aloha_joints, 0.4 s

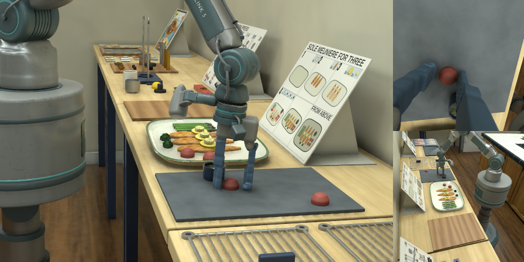R joints 47 51 95 -3 38 -112, 414 -416 21, -8 4 -100, -92 38 9, 45. Torso joints 261. Base. Camera 9 -1530 430, 29 93 -25, 96 -29 3
[0.812, 0.895, 1.658, -0.049, 0.667, -1.950, 0.50, 0.261, 0.000, 0.000, 0.000]

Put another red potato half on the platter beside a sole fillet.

[0.813, 0.897, 1.656, -0.049, 0.667, -1.951, 0.33, 0.261, 0.000, 0.000, 0.000]
